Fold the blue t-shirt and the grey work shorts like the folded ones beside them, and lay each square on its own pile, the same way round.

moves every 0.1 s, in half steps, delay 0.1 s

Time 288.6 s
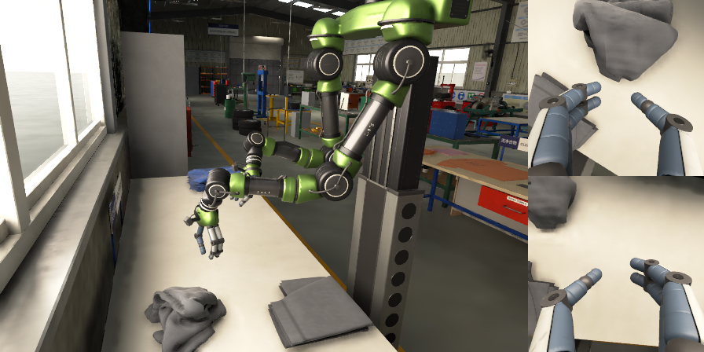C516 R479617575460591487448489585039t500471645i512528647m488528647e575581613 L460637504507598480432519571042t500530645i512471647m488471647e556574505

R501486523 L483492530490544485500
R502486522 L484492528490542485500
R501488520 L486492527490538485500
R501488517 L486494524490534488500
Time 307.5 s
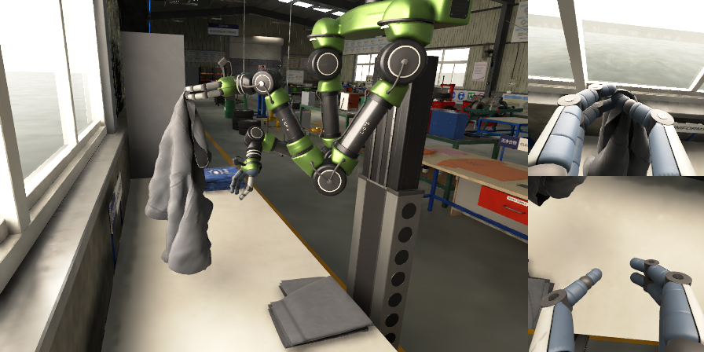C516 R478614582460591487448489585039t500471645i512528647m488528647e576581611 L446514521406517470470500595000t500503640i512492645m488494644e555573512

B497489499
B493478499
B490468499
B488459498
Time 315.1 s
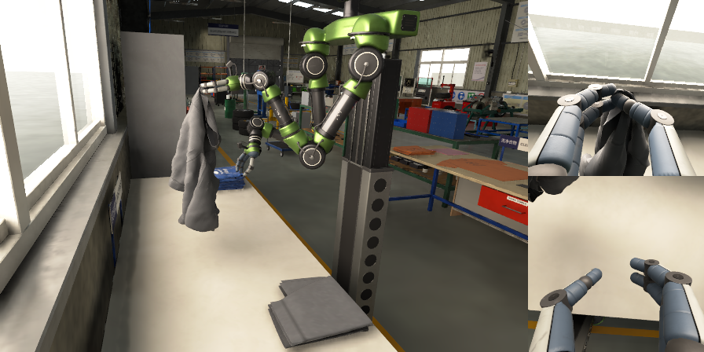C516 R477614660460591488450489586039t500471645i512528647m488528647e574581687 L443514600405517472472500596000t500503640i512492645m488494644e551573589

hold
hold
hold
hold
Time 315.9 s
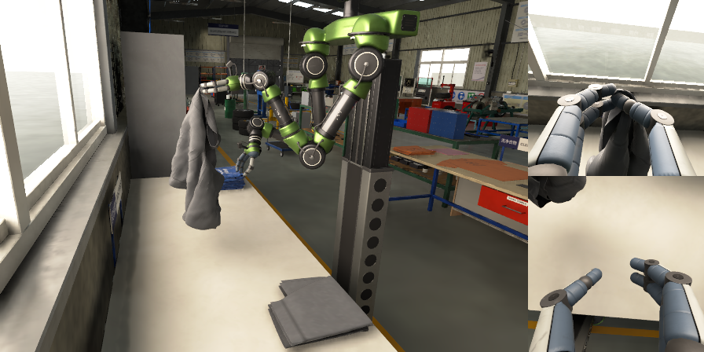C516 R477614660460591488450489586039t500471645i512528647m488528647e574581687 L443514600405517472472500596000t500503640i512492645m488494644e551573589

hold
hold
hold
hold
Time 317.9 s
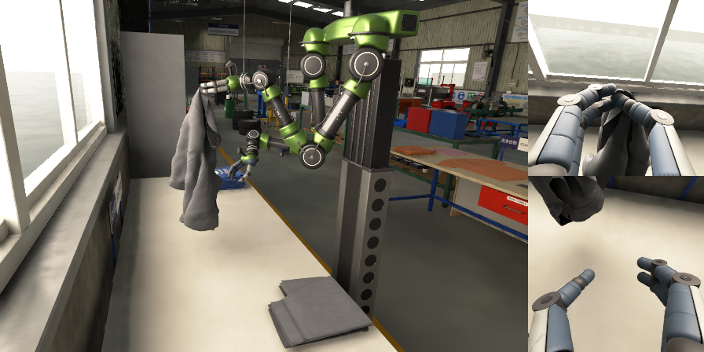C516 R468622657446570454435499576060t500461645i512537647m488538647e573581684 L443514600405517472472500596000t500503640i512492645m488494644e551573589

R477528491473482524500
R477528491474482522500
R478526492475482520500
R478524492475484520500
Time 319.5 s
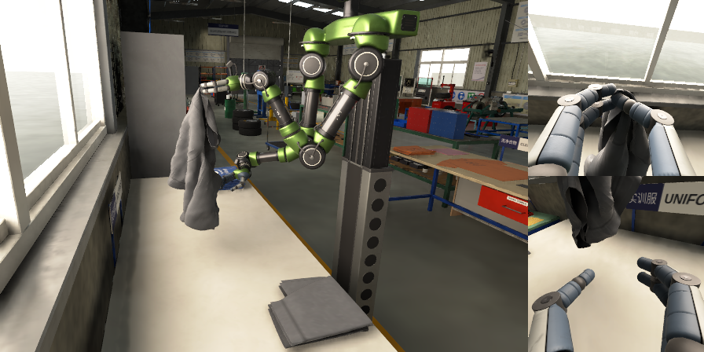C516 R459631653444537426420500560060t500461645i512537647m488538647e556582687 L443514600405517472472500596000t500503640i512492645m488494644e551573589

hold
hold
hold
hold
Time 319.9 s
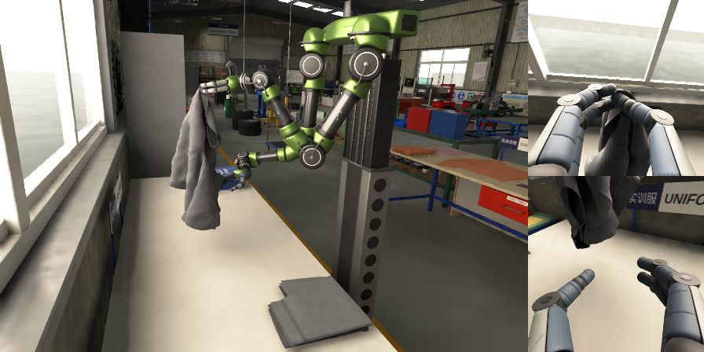C516 R459631653444538426420500560060t500461645i512537647m488538647e556582687 L443514600405517472472500596000t500503640i512492645m488494644e551573589

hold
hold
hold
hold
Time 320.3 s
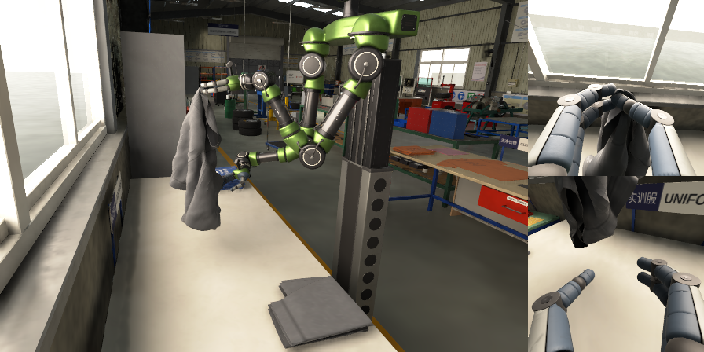C516 R459631653444538426420500560060t500461645i512537647m488538647e556582687 L443514600405517472472500596000t500503640i512492645m488494644e551573589

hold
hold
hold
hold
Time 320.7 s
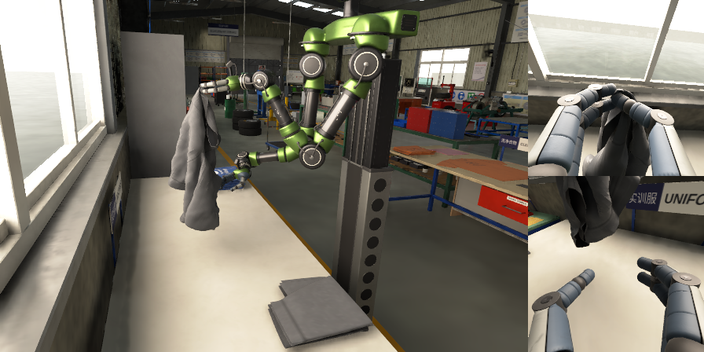C516 R459631653444538426420500560060t500461645i512537647m488538647e556582687 L443514600405517472472500596000t500503640i512492645m488494644e551573589

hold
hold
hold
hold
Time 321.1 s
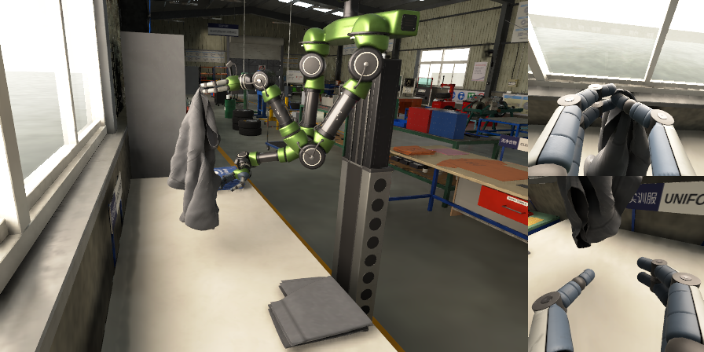C516 R459631653444538426420500560060t500461645i512537647m488538647e556582687 L443514600405517472472500596000t500503640i512492645m488494644e551573589

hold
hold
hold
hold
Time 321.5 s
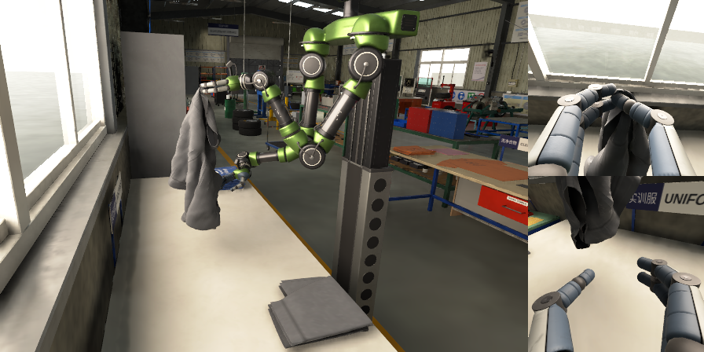C516 R459631653444538426420500560060t500461645i512537647m488538647e556582687 L443514600405517472472500596000t500503640i512492645m488494644e551573589

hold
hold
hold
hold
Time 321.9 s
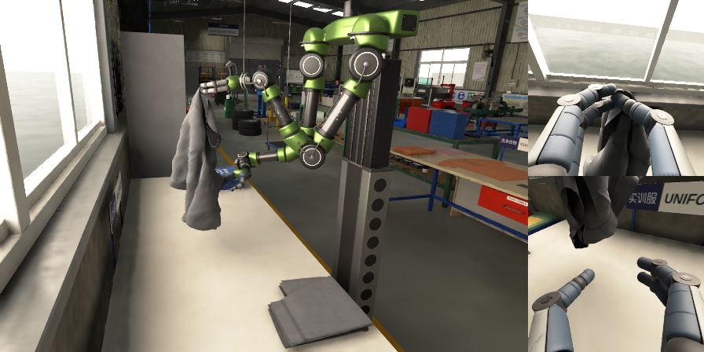C516 R459631653444538426420500560060t500461645i512537647m488538647e556582687 L443514600405517472472500596000t500503640i512492645m488494644e551573589

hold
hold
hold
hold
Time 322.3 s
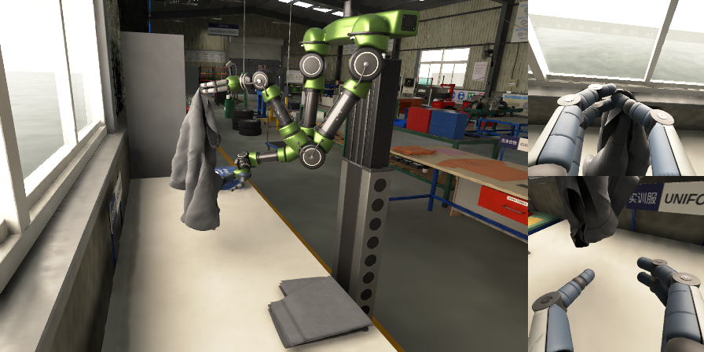C516 R459631653444538426420500560060t500461645i512537647m488538647e556582687 L443514600405517472472500596000t500503640i512492645m488494644e551573589

R502498499500500503500t500501500i500499500m500499500
R493492498498498510500t500505500i500495500m500495500 L504496499
R483486498496498517500 L504494499
R475480498493498524500t500505500i500495500m500495500 L504492499
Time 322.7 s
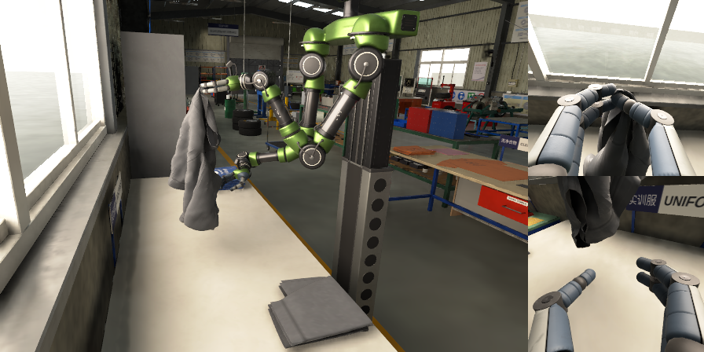C516 R458630653443535425420498560053t500464645i512534647m488535647e555582687 L443514600405517472472500596000t500503640i512492645m488494644e551573589

R470476499494498528500t500504500 L504492499
R469474497493500532500t500513497i500490498m500490498 L504490499
R469472497494500534500t500505499i500496499m500496499 L504488499
R466470497494500536500t500498501i500501500m500501500 L504486499
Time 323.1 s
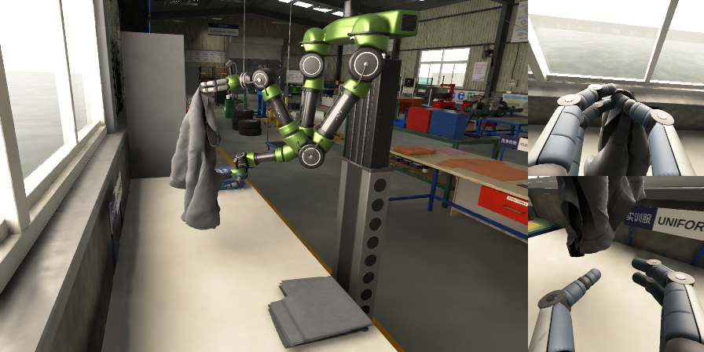C516 R453627652439522424421487559037t500474644i512527646m488527646e552582687 L443513600405517472472500596000t500503640i512492645m488494644e550573589

R465468498495500538500 L504486499
R467468498495500541500t500496501m500503501 L504484499
R467466498495500541500 L504484499
R467464498494500544500 L504482499
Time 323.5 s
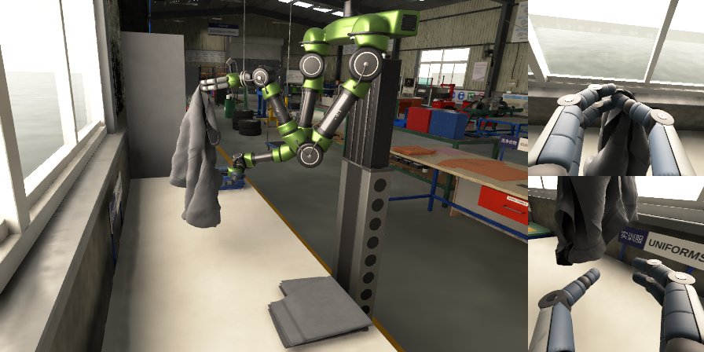C516 R447621652436506423425472560046t500468646i512531646m488531647e548582688 L443511600405517472472500596000t500503640i512492645m488494644e548572589

R467464498494500544500 L504482499
R469464500496500545500 L504482499
R470462499496502545500 L504480499
R472464500498502545500 L504480499
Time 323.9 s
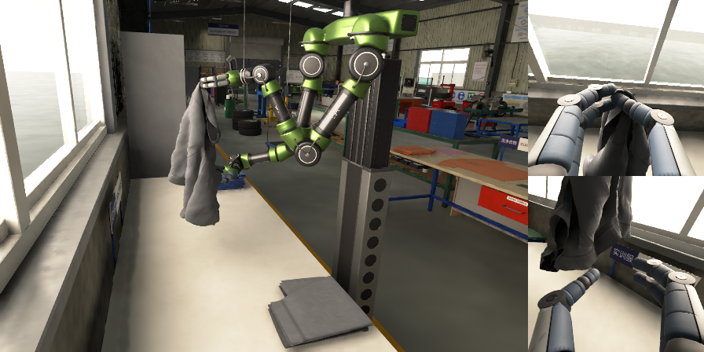C516 R441615652437489423434457561046t500468645i512531646m488531647e543581689 L443508600405517472472500596000t500503640i512492645m488494644e546571590

R473464499498504545500 L504478499
R475464498500504547500 L504480499
R476464496500504547500 L504478499
R479466497500504547500 L504478499
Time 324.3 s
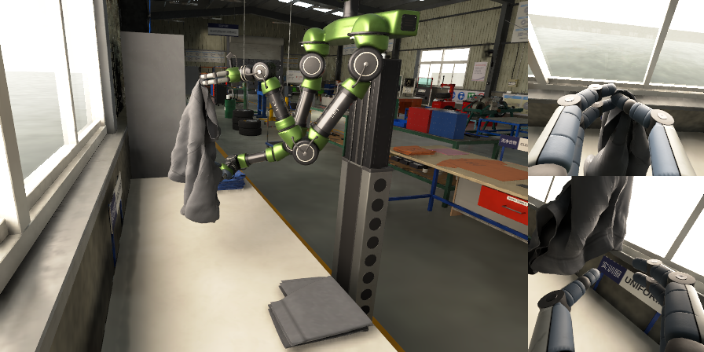C516 R436609652440472425448442563046t500468645i512531646m488531647e539581690 L443505600405517472472500596000t500503640i512492645m488494644e544569590

R481468495500504547500 L504478499
R482468494503504547500 L506478498
R484470493503506547500 L506478498
R485472491504506546500 L506476498
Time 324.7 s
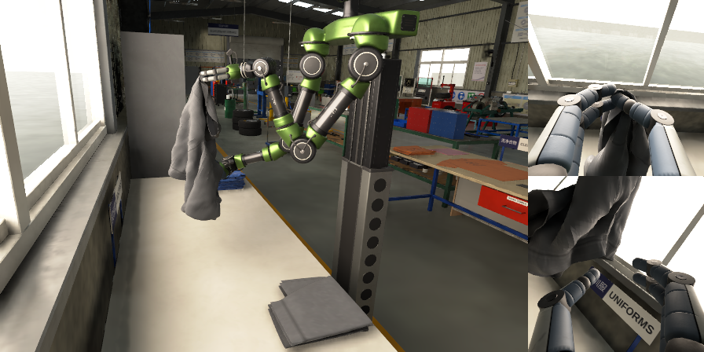C516 R433604651448458426466430563046t500468645i512531646m488531647e534579690 L443502600405517472472500596000t500503640i512492645m488494644e542568591

R487474490504506546500 L504478499
R488476489506506545500 L504478499
R488478489506508545500 L504478499
R490482488507508543500 L504478499
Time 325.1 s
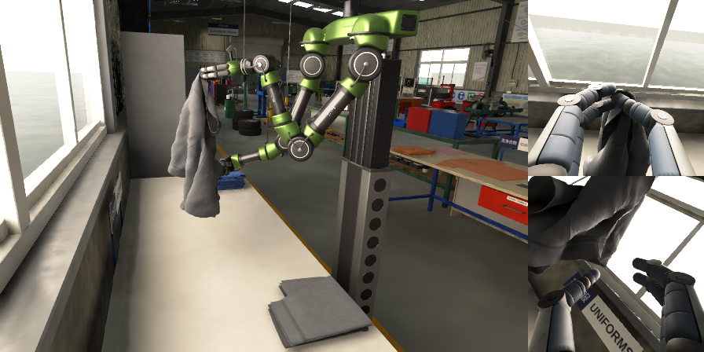C516 R431601650457448426486423562046t500468645i512531646m488531647e530578690 L443499600405517472472500596000t500503640i512492645m488494644e539566591

R491482486507508543500 L506480498
R493484485509508542500 L506480498
R493486485509508539500 L506480498
R493488482511508538500 L504480499
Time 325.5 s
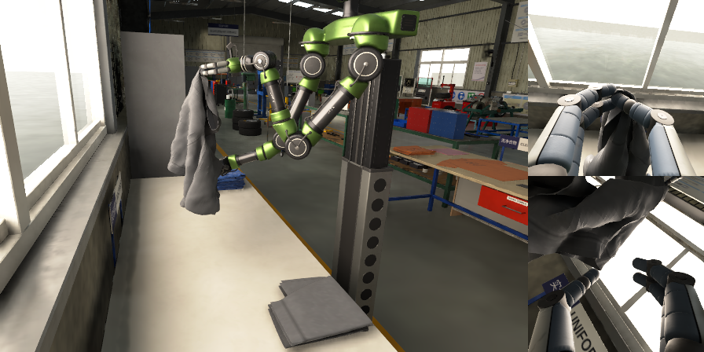C516 R429598648466442426505420560046t500468645i512531646m488531647e527577690 L443497600405517472472500596000t500503640i512492645m488494644e537565592

R493488482509508536500 L504482499
R493492482509508536500 L504484499
R494492484510508534500 L504484499
R493494482511508532500 L504484499
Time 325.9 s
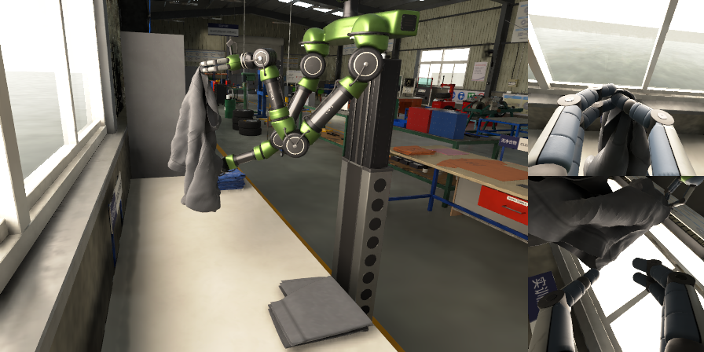C516 R428597646474440424524420555046t500468645i512531646m488531647e523576690 L443494601405517472472500596000t500503640i512492645m488494644e535563592

R496496483510508531500 L506486498
R496498483510508528500 L506488498
R496498483510508528500 L506490498
R494498484510506525500 L506490498
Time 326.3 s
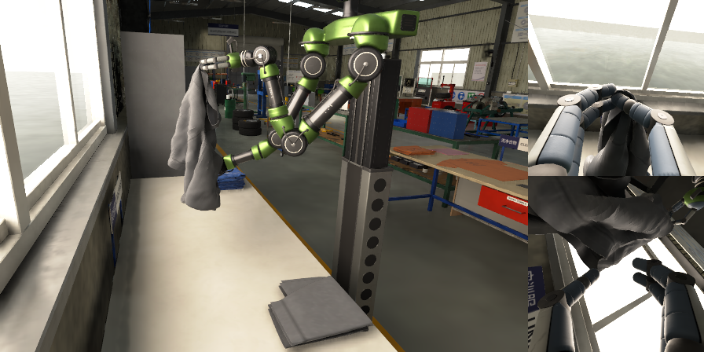C516 R427597643482441421541423548046t500468645i512531646m488531647e520575689 L443492601405517472472500596000t500503640i512492645m488494644e533562593

R496498485509506524500
R498498488507504515500 L504494499
R502500493505502509500
R502498496
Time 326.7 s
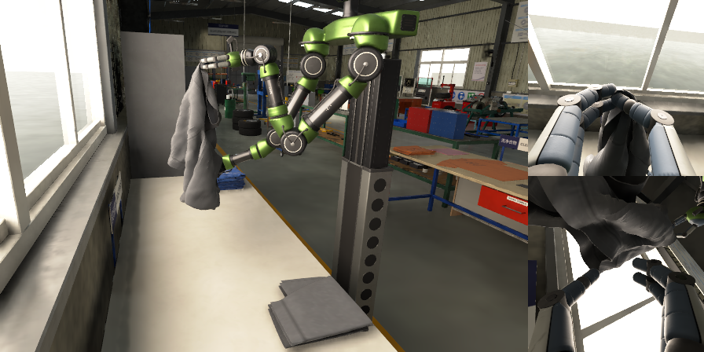C516 R426597641486443419550426544046t500468645i512531646m488531647e519574689 L443492601405517472472500596000t500503640i512492645m488494644e533562593

hold
hold
hold
hold
R504496499
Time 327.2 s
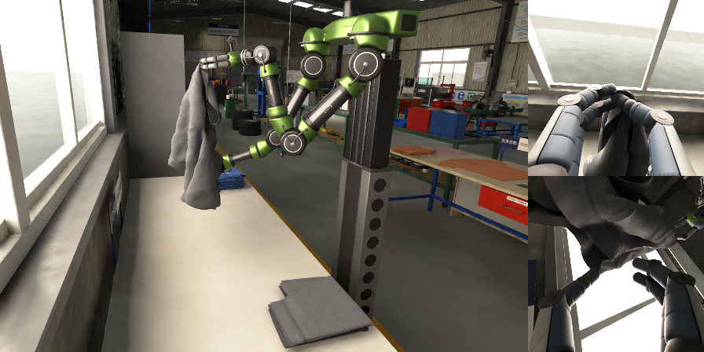C516 R426597641486443419550426544046t500468645i512531646m488531647e518574689 L443492601405517472472500596000t500503640i512492645m488494644e533561593

hold
R506494498
hold
hold
R504498499
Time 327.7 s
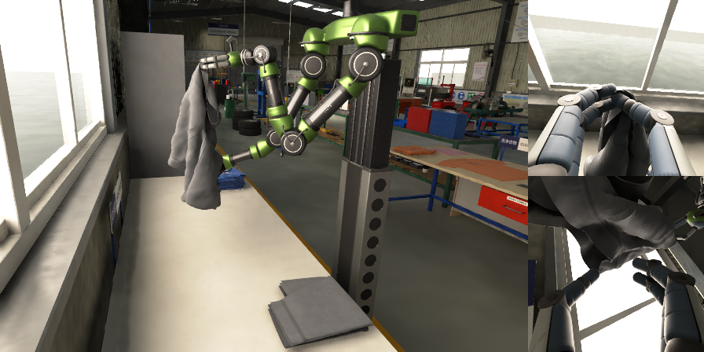C516 R426596641486443419550426544046t500468645i512531646m488531647e519574689 L443491601405517472472500596000t500503640i512492645m488494644e533561593

hold
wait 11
R503494495
R501490489
R499486483
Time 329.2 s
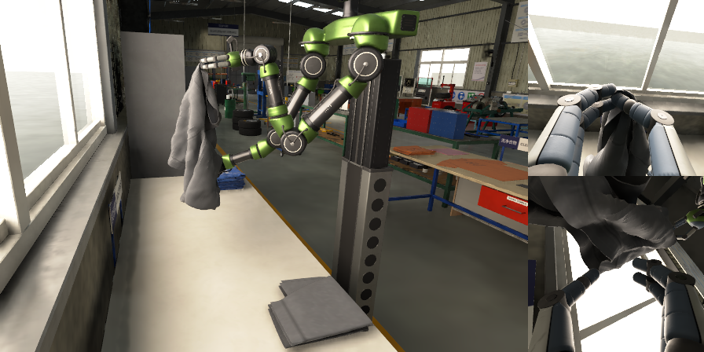C516 R426596640486443419550426544046t500468645i512531646m488531647e519574689 L443492601405517472472500596000t500503640i512492645m488494644e533561593

R498482478
R497478474
R497476471
R496474470
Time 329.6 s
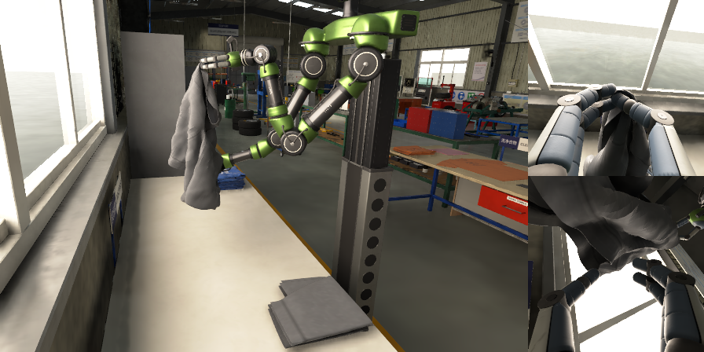C516 R425593637486443419550426544046t500468645i512531646m488531647e520575687 L443492601405517472472500596000t500503640i512492645m488494644e533561593

R495472468
R493472467
R495472465
R495472465
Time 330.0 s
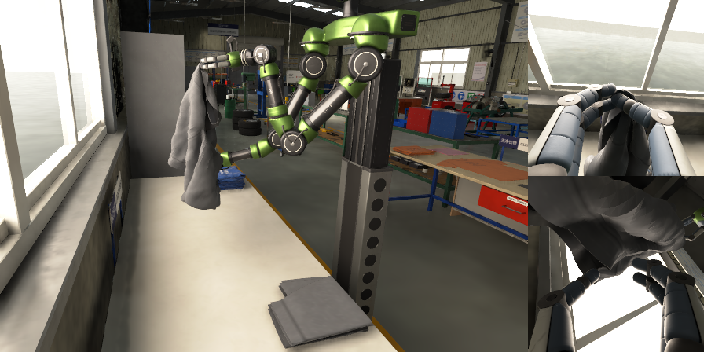C516 R423590632486443419550426544046t500468645i512531646m488531647e520575686 L443492601405517472472500596000t500503640i512492645m488494644e533561593

R496472467
R496474470
R497476474
R498480478
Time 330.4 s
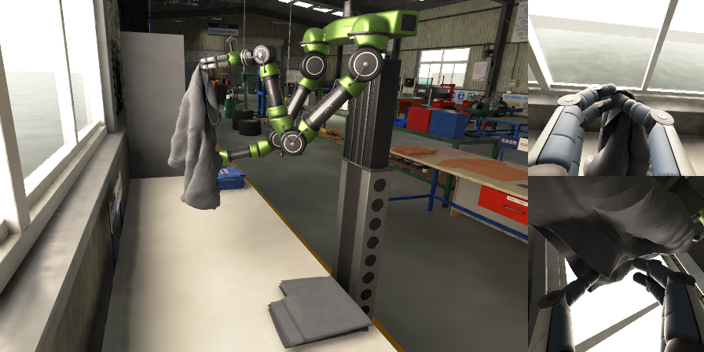C516 R422586627486443419550426544046t500468645i512531646m488531647e521575684 L443492601405517472472500596000t500503640i512492645m488494644e533561593

R498484481
hold
hold
hold
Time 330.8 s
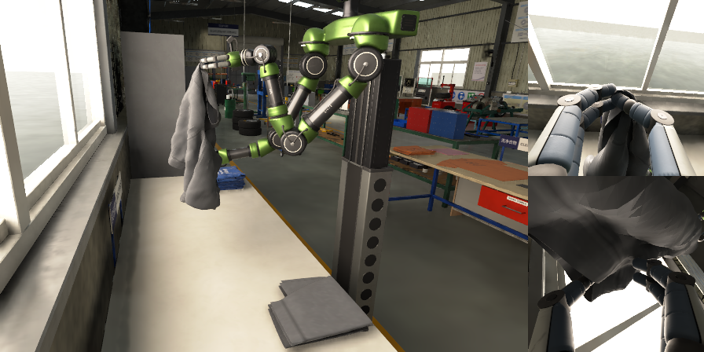C516 R421584625486443419550426544046t500468645i512531646m488531647e520575684 L443492601405517472472500596000t500503640i512492645m488494644e533561593

hold
Rt500502500i500499500m500498500
Rt500505499i500497499m500496499
Rt500501500i500499500m500499500
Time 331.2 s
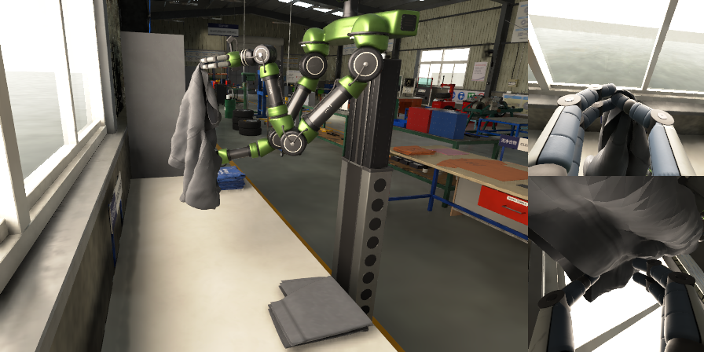C516 R421584625486443419550426544045t500469645i512530646m488530647e520575684 L443492601405517472472500596000t500503640i512492645m488494644e533561593

Rt500506499i500496500m500495500
Rt500500501i500500501m500500501
Rt500502500i500498500m500498500
Rt500512497i500490498m500490498
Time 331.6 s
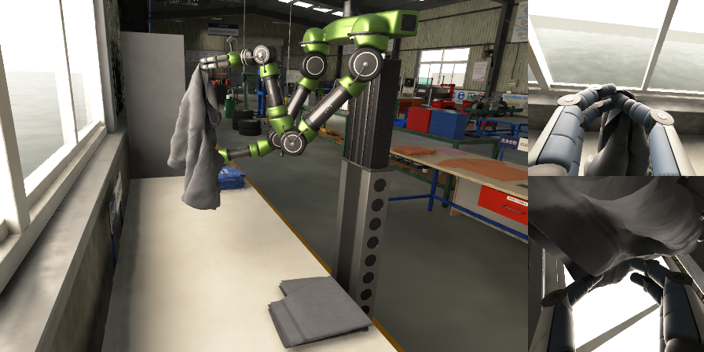C516 R421584625486443419550426544039t500472645i512528647m488528647e520575684 L443492601405517472472500596000t500503640i512492645m488494644e533561593

Rt500501500i500499500m500499500
Rt500509498i500493499m500493499
Rt500498502i500499501m500499501
Rt500506499i500495499m500494499
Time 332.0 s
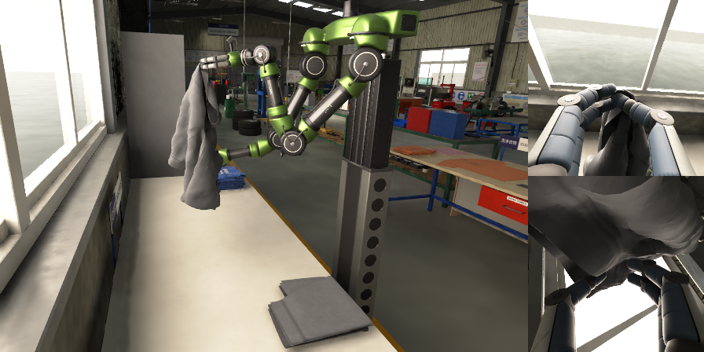C516 R421584625486443419550426544026t500480644i512522646m488522646e520575684 L443492601405517472472500596000t500503640i512492645m488494644e533561593

Rt500497502i500500501m500501501
Rt500500501i500500501m500499501
Rt500501500i500499500m500499500
Rt500501500i500499500m500499500
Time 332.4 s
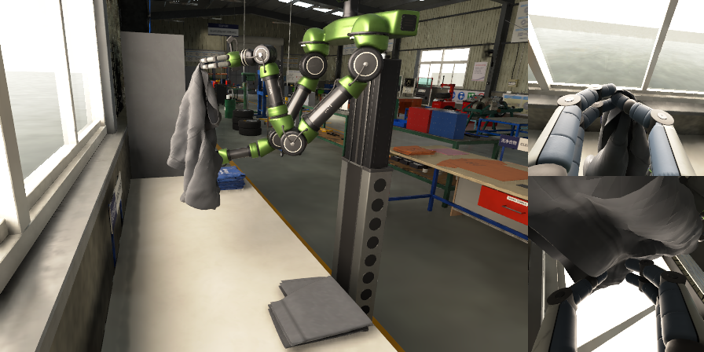C516 R421584625486443419550426544024t500480645i512521647m488520647e520575684 L443492601405517472472500596000t500503640i512492645m488494644e533561593

Rt500503500i500495500m500496500
hold
Rt500506498i500496499m500495499
Rt500501500i500499500m500499500
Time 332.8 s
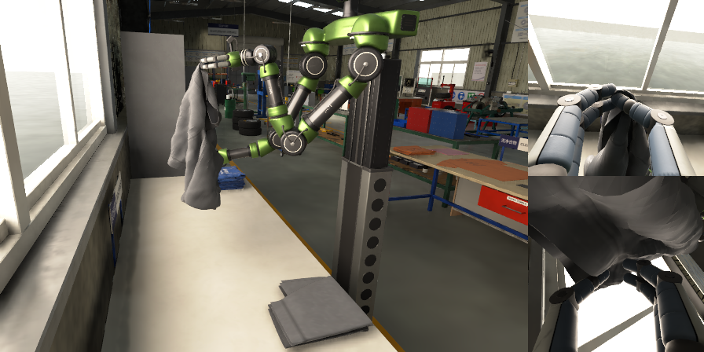C516 R421584625486443419550426544015t500484645i512516646m488516646e520575684 L443492601405517472472500596000t500503640i512492645m488494644e533561593

Rt500503499i500498499m500497499
Rt500510496i500491497m500491497
Rt500499500i500500501m500499500
Rt500507497i500494498m500494498
Rt500496502i500503501m500502501
Rt500505499i500496499m500496499
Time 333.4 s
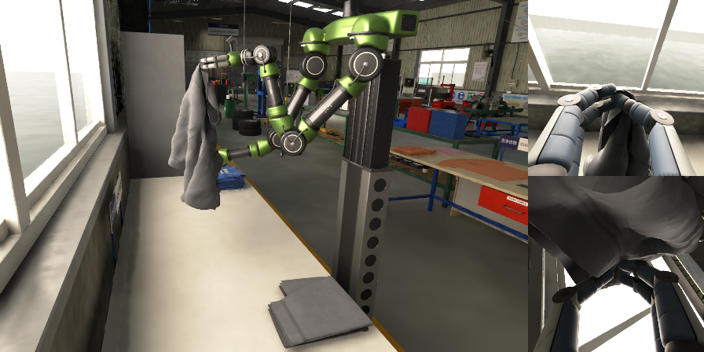C516 R421584625486443419550426544006t500489643i512512645m488511645e520575684 L443492601405517472472500596000t500503640i512492645m488494644e533561593

Rt500498503i500499502m500499502
Rt500500502
Rt500500502i500498501m500498501
Rt500503500i500496500m500496500
Rt500504500i500495500m500495500
Rt500504500i500495500m500495500
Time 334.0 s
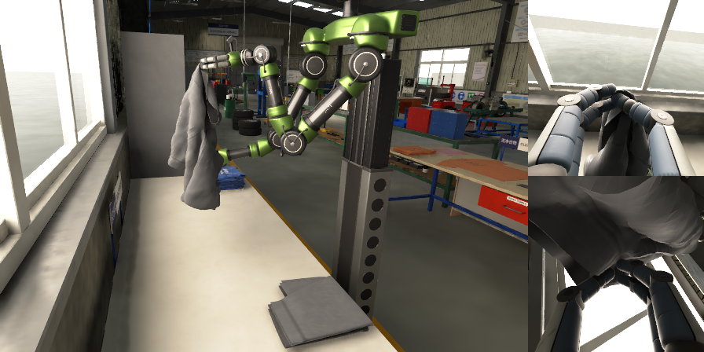C516 R421584625486443419550426544000t500491645i512508647m488506647e520575684 L443492601405517472472500596000t500503640i512492645m488494644e533561593

Rt500504500i500495500m500495500
Rt500504500i500495500m500495500
Rt500505500i500495500
Ri500497499m500498499
Rt500515492i500488494m500487494
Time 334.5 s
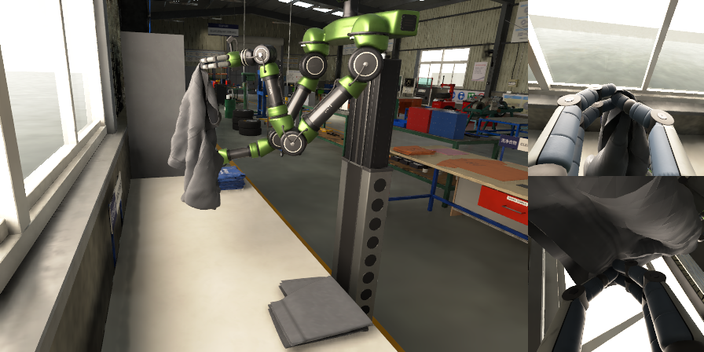C516 R421584625486443419550426544000t500495646i512503647m488503647e520575684 L443492601405517472472500596000t500503640i512492645m488494644e533561593

Rt500525484i500479488m500478488
Rt500530478i500474484m500473484
Rt500528480
Ri500478487
Rt500520486m500483489
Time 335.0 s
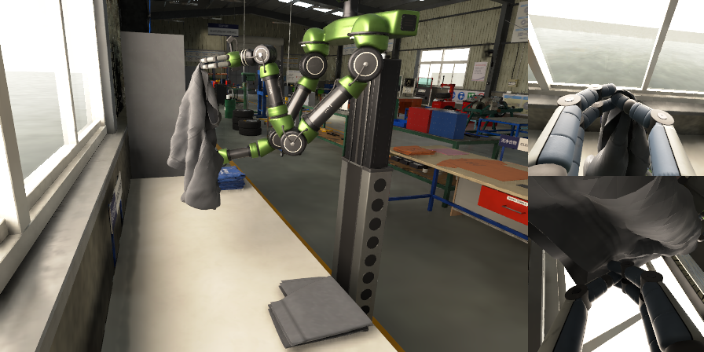C516 R421584625486443419550426544000t500506640i512493642m488492642e520575684 L443492601405517472472500596000t500503640i512492645m488494644e533561593

Ri500486491
R503498500t500515489i500488492m500488492
R505502503499498498500t500502498i500500499m500501499
R505504509499494496500t500489504i500511503m500512503
R506508513496492493500t500476506i500518504m500520504
R504510515496490493500t500484506i500515504m500516504
